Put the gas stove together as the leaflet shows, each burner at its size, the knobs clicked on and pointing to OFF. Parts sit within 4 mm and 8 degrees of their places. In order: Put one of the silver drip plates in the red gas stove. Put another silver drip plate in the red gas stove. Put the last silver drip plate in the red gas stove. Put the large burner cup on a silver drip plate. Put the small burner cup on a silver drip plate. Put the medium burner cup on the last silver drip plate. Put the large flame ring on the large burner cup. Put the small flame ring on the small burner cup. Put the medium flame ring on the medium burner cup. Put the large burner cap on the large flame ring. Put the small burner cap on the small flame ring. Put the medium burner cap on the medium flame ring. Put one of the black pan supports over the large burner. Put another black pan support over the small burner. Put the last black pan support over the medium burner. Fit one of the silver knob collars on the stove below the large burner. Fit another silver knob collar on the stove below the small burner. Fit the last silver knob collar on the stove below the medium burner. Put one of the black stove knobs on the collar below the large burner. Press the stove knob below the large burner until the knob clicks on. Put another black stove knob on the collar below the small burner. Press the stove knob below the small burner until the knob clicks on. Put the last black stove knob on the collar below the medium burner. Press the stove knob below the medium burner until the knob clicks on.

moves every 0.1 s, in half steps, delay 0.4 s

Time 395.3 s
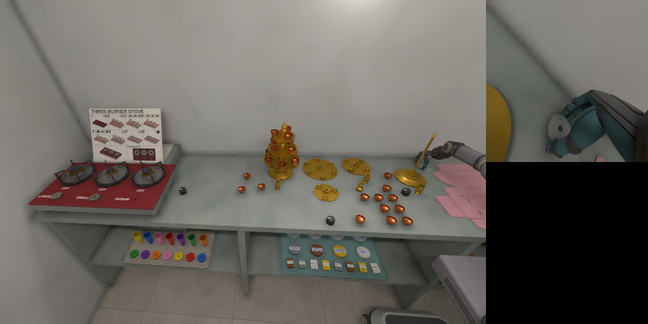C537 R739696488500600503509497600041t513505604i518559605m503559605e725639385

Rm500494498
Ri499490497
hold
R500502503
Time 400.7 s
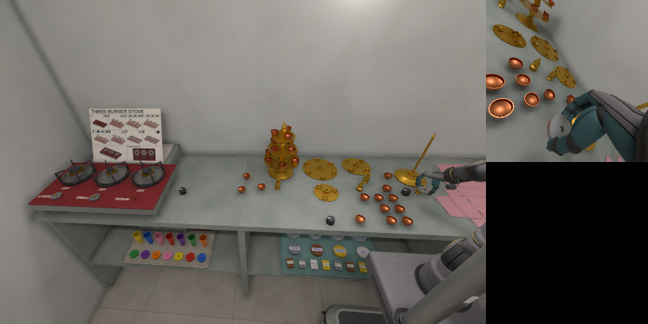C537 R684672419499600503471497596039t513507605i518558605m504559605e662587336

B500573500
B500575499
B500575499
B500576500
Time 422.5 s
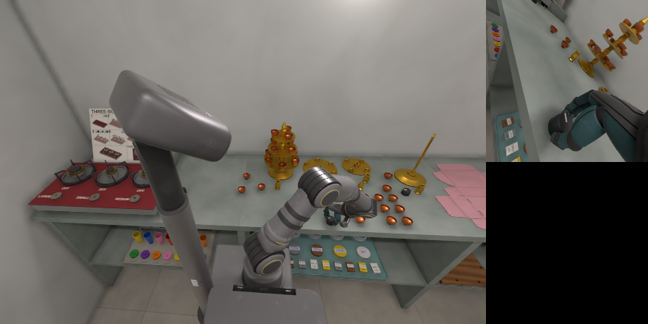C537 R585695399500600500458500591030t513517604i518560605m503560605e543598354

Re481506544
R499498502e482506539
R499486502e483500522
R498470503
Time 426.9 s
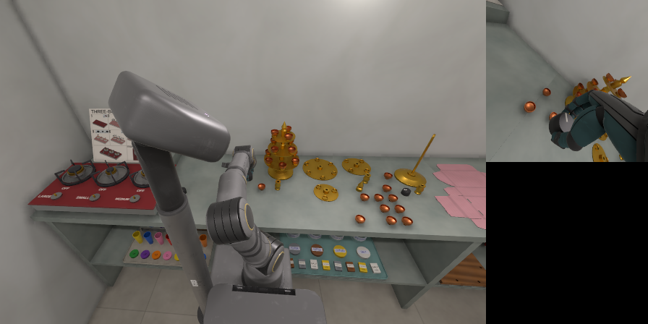C537 R497650426500600500525500597028t513518604i518559605m503559605e486590323

B500539500
B500545500
B500550500
B500556500
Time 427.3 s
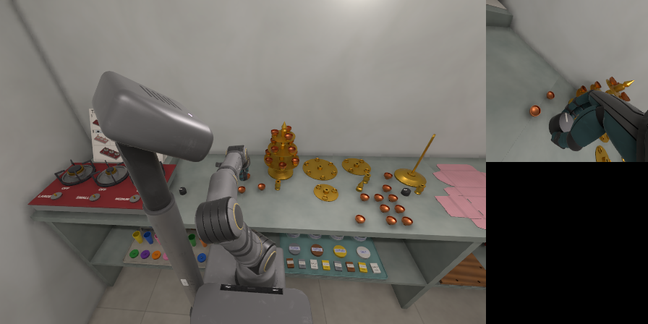C537 R489650427500600500525500597028t513518604i518559605m503559605e480590324

B500561500
B500565500
B500568500
B500570500
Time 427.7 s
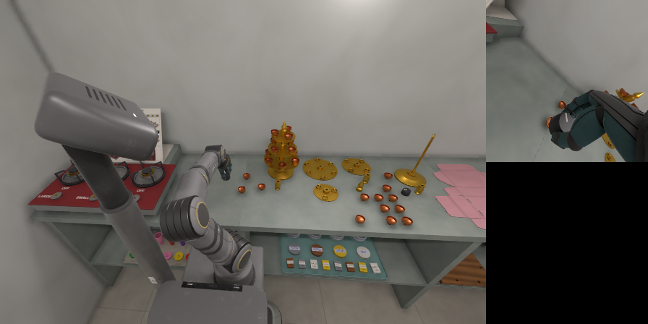C537 R469650429500600500525500597028t513518604i518559605m503559605e461590326

B500571500
B500572500
B500572500
B500571500
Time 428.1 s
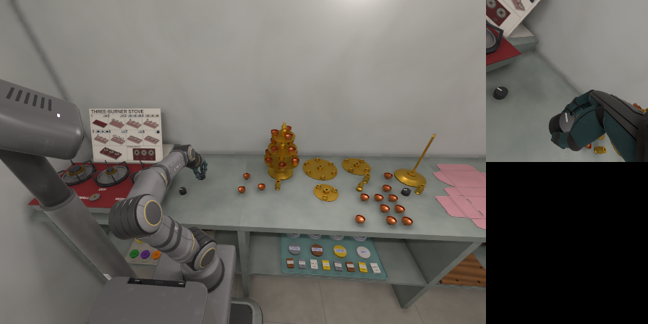C537 R440650432500600500525500597028t513518604i518559605m503559605e433590328

B500569500
B501566500
B501562500
B500558500
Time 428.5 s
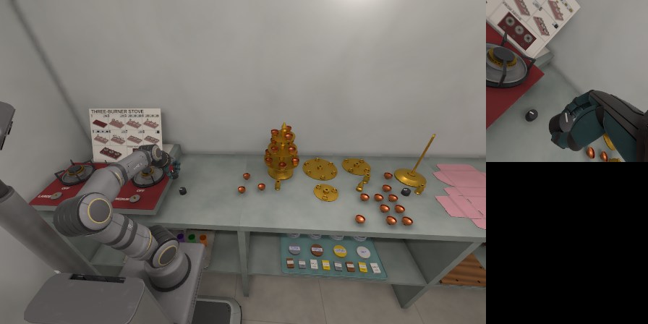C537 R409650434500600500525500597028t513518604i518559605m503559605e403590331

B500553500
B500547500
B500541500
B500535500
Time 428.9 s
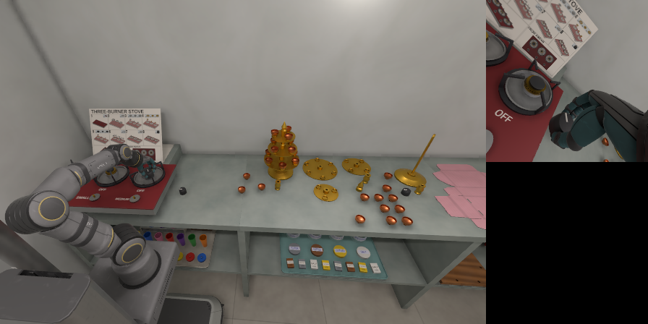C537 R381650437500600500525500597028t513518604i518559605m503559605e374590334

B500527500
B500519500
B500512500
hold
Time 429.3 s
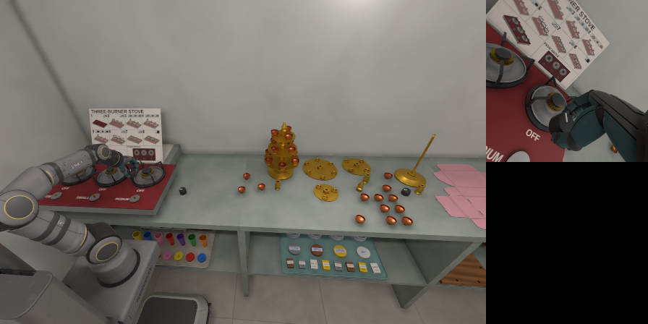C537 R362650439500600500525500597028t513518604i518559605m503559605e353590336

hold
hold
hold
hold
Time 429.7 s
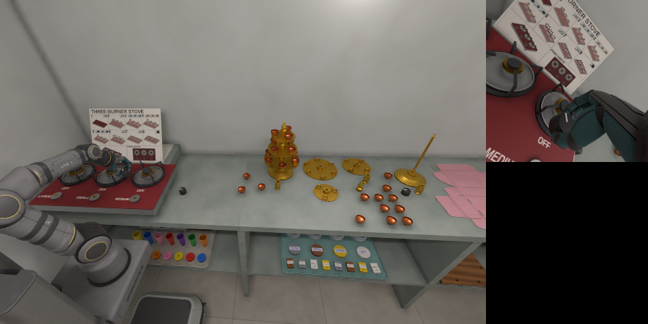C537 R355650440500600500525500597028t513518604i518559605m503559605e344590336

R502500501
hold
hold
R489500501
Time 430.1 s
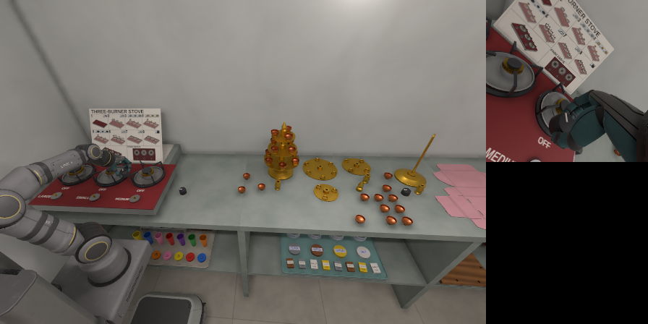C537 R355650440500600500525500597028t513518604i518559605m503559605e344590336

R473502499500502500500t502517496m501494498
R443504499500504500500
R417508497499510502500e493502500
R391510497499516502500e494500508
R380510496496522502500e493498520
R372510495498526503500e482500529
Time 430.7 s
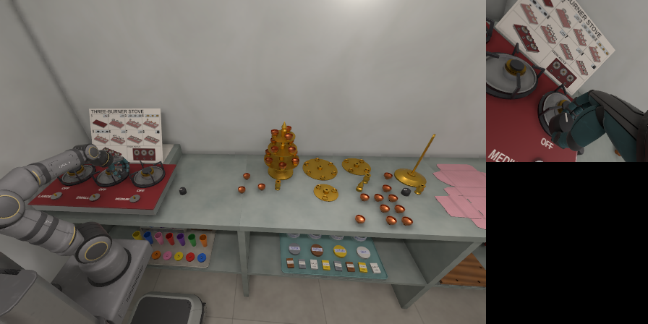C537 R352651439500600500525500597028t513518604i518559605m503559605e343591336

R371510497498528503500e475502539
R371510497498528503500e465506546
R371510497498528503500e455514549
R371512494499528504500e439528544
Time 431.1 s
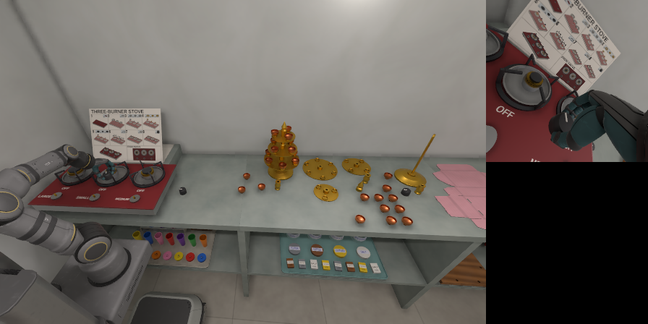C537 R332652438500600499535501594028t513518604i518559605m504558605e341591337

R371514494499528504500e418548535
R371518494498528503500
R371522494496528505500
R374526494496526505500
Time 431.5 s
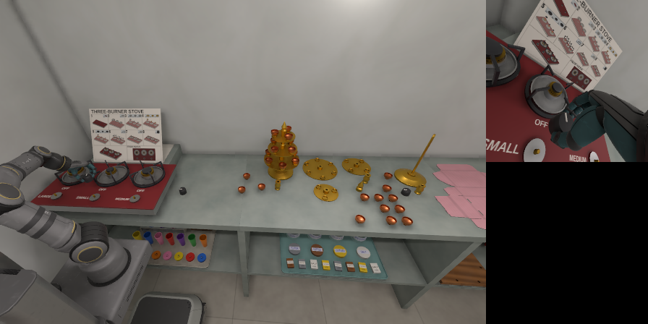C537 R309654438499600498551502586028t513518604i518559605m504558605e335592345

R378530494496524505500
R391536494498518503500
R410540496499512502500
R438540498500506503500
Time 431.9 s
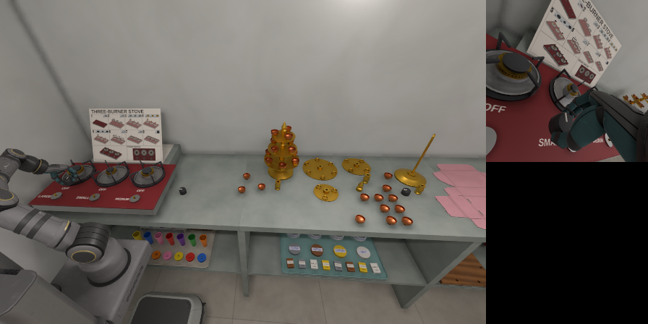C537 R285657436497600498566504575028t513518604i518559605m504558605e319603351

R466536499
R484524501
R494514501
hold
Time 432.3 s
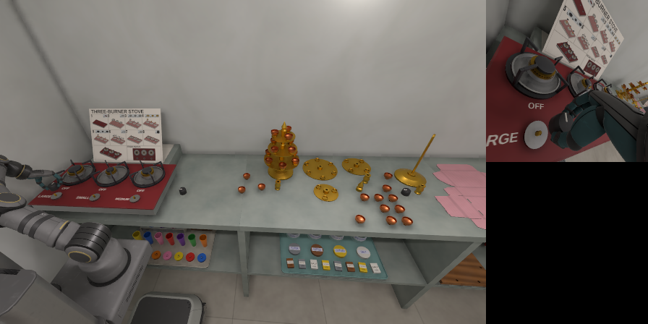C537 R266664435496600497574505567028t513518604i518559605m504558605e308618361

hold
hold
hold
hold
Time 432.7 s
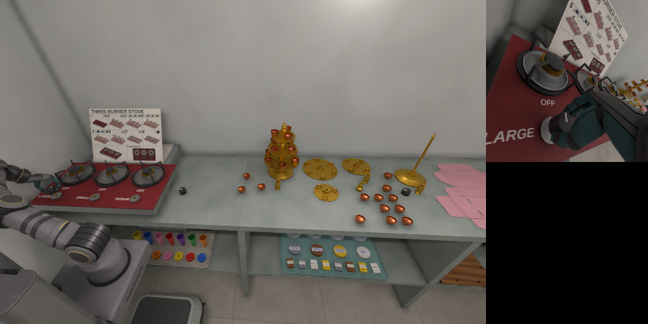C537 R263669435494600497574506567028t513518604i518559605m504558605e306623364

hold
R503498500
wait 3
R504500501
R507504500499498502500
R508506499
R506510499
R503512500
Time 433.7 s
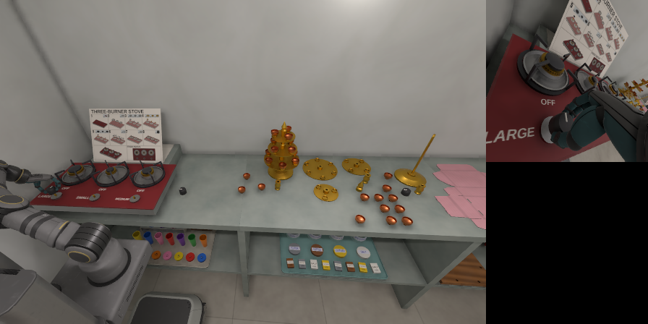C537 R263669435494600497574506567028t513518604i518559605m504558605e306623363

R502514501
R502512501
R502512501
R503510500
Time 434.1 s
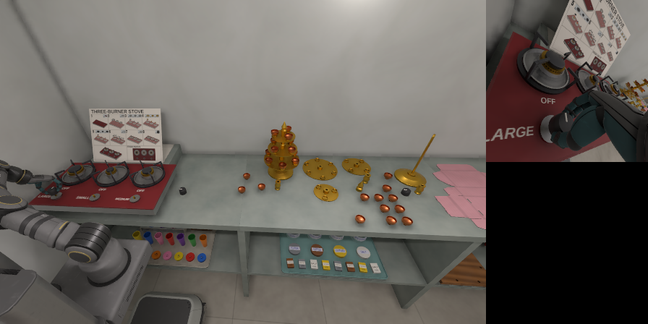C537 R264670435494600497573507568028t513518604i518559605m504558605e306622362

R503508500
R503506500
hold
hold
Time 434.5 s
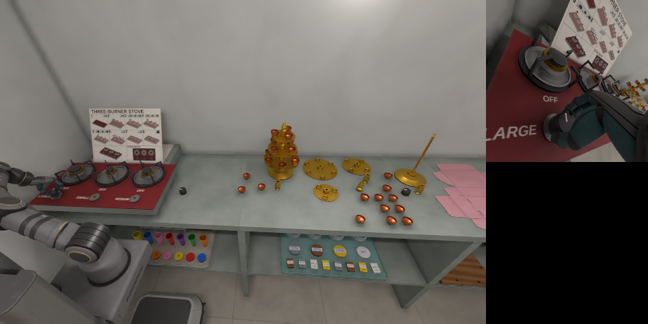C537 R263673435494600497573507567028t513518604i518559605m504558605e305623362

R503500502
hold
hold
hold
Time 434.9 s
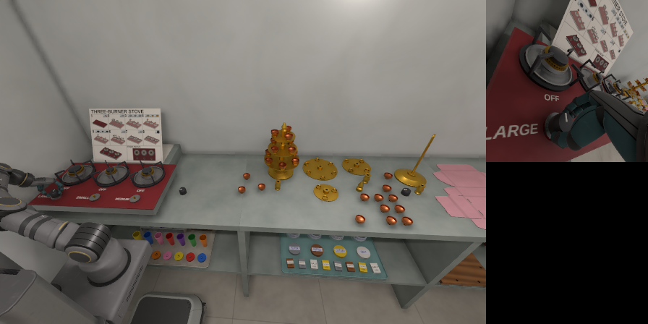C537 R263674435494600497573507568028t514518604i518559605m504558605e305623361

Rt500509498i499495499m500497499
Rt500501500i500500501m500500501
Rt500499500i500501500m500501500
Rt500499500i500502500m500502500
R502498501t500498500i500502500m500503500
R502496501t500498500i500503500m500503500
R503488500t500492500i500508500m500509500
R503480500t499494500
R505468504t499496500
R510460507m500503500
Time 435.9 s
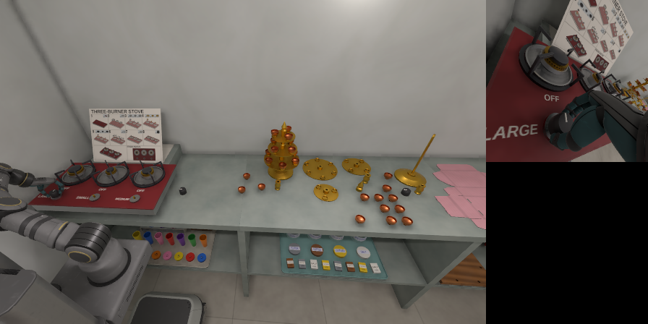C537 R263674435494600497573507568033t514515604i518561605m504560605e305623362

R518466516e510484513
R527480524e510484513
R528496526
R524506524
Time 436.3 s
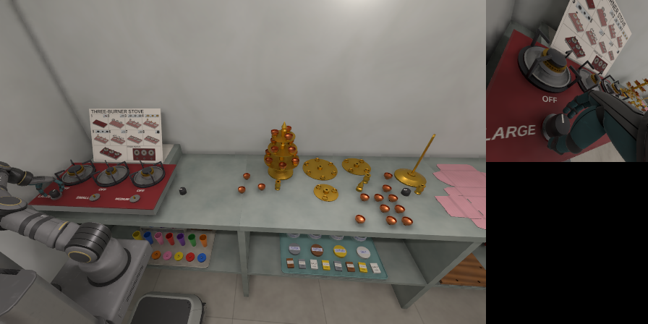C537 R264671435494600497573507568047t513509604i518568605m504568605e306622362

R515512514
R510516507
R503518502
R502516501
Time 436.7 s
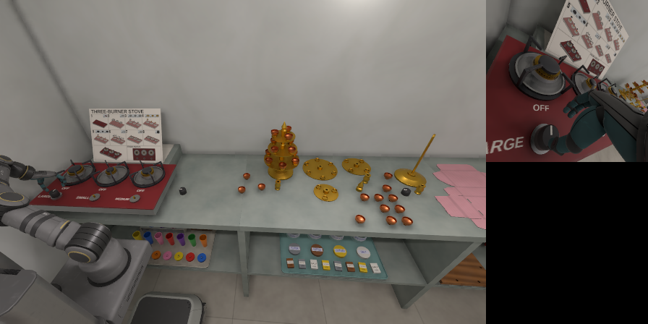C537 R267667438494600496573507567048t513509604i518569605m504569605e308619364

R503516500
R501520498
R500522500
R500524500t500502500
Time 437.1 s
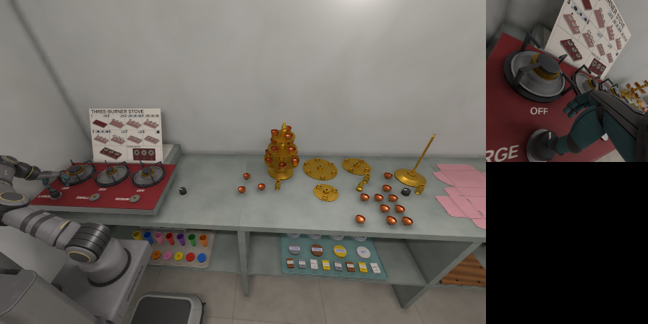C537 R269669440494600497573507568048t513509604i518569605m504569605e307620364

R500524500
Rt500504501
R498516499t500505501
R498508499
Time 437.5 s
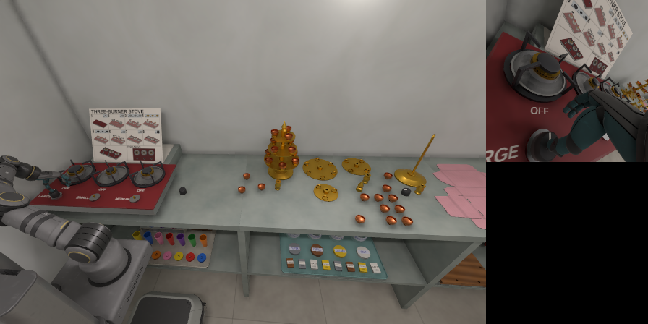C537 R269670440492600496573508567050t513507604i518569605m504569605e308619364

R498502499t500506501
R500496500
R502490501
R502486501t500503500
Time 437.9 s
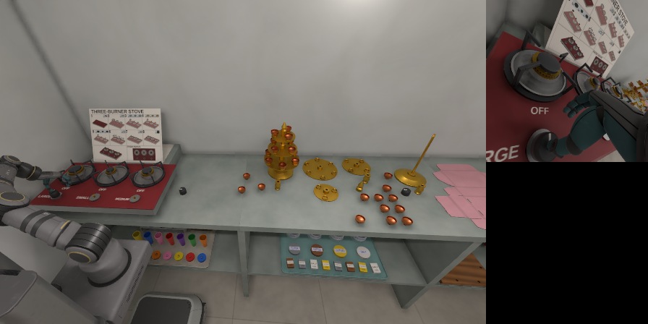C537 R269670440491600495573509567050t513507604i518569605m504569605e308619364

Rt499500500
Rt500498499
hold
Rt500498500
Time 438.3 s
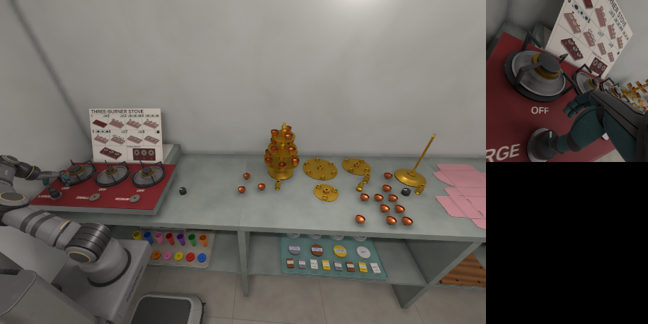C537 R269669440493600496573508567046t513511605i518569605m504569605e308620364

Rt500498500
hold
R503506500
R504512501
R503516500
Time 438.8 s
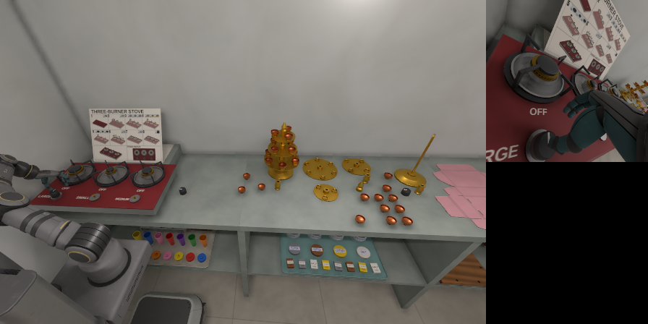C537 R269668440494600497573507568047t513510605i518569605m504569605e308620364

R502518501
R503518500
R502524501
R500528500
R500530500t500503500
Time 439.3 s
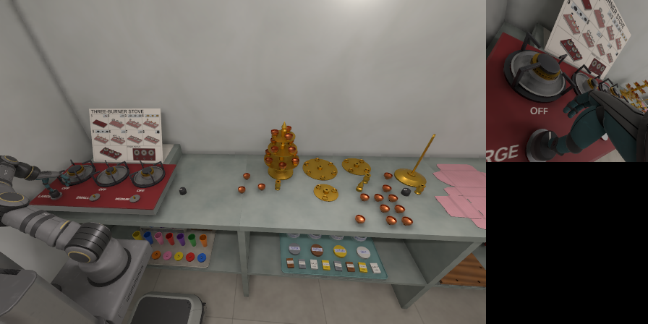C537 R269669440494600497573507568048t512509604i518569605m504569605e307620363

Rt500504501
Rt500505501
R498520499t500505501
R498510499t500506501
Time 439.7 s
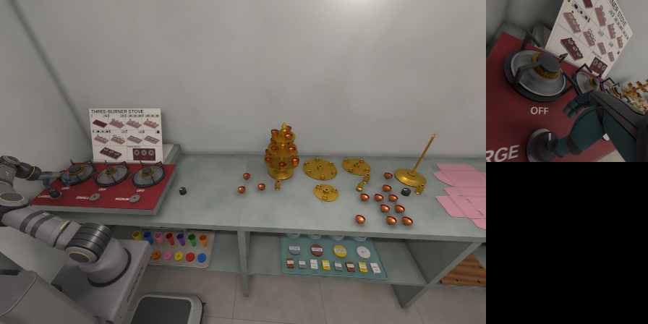C537 R269670440492600496573509567051t512506604i518569605m504569605e307620364

R498502499t500506501
R498492499t500506501
R500488500
R502484501t500504500
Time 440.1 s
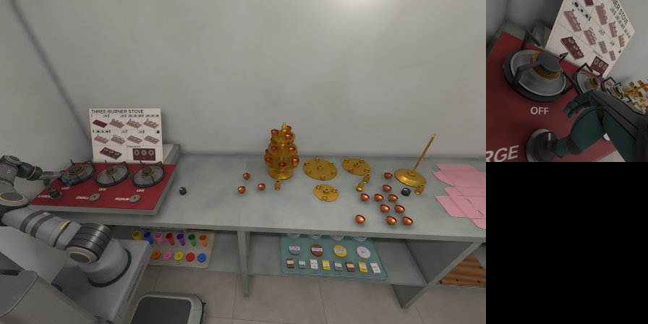C537 R269670440491599495573510567050t513506604i518569605m504569605e308619364

Rt500499500
Rt500497499
hold
hold
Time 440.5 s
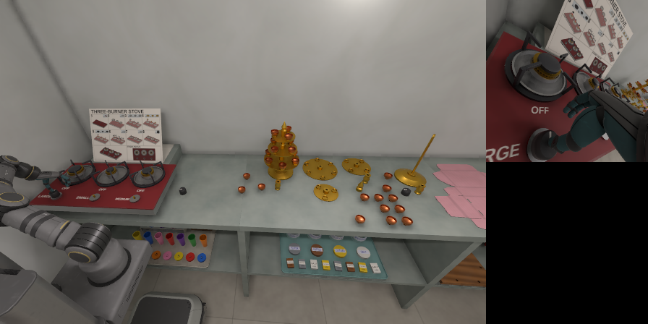C537 R269669440493600496573508567045t513512605i518569605m504569605e307620364

R504486501t500497500i500502500m500502500
R507472500
R520452503500498500500
R539442505500494500500e524458488
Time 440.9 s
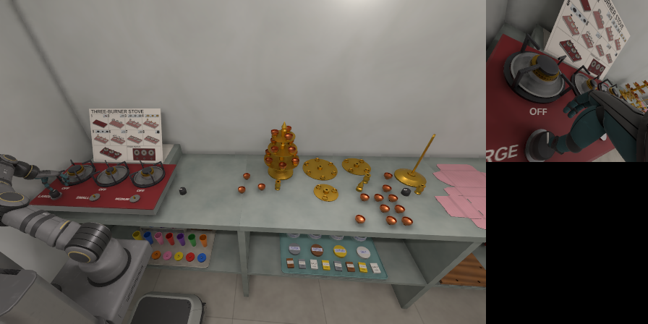C537 R269668440494600496573507568046t513510604i518569605m504569605e307620364

R568442507500488500500e536438472
R591452510500482500500e549426459
R608468510501474498500e559424452
R614482509501468498500e571426457
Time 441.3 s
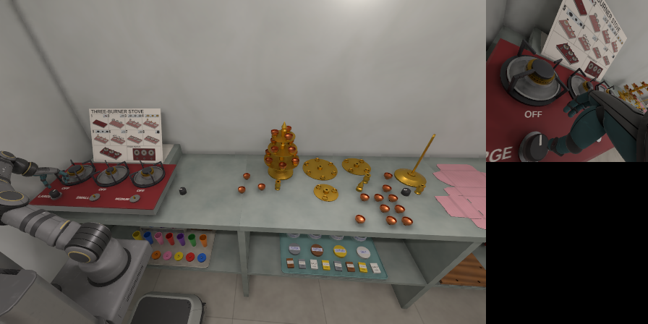C537 R271662440494600497573507568050t513508604i518571605m504571605e308618363

R614492509501464498500e581430464
R614496509500462497500
R613500511500460497500
R611500510501460498500
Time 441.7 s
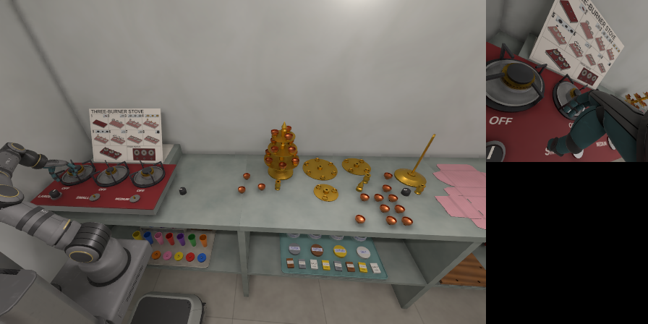C537 R287654442494600496564507577051t513508604i518571605m504571605e317606357

R611500510501460498500
R609502509501460498500
R608506510500460497500
R608504510501462498500
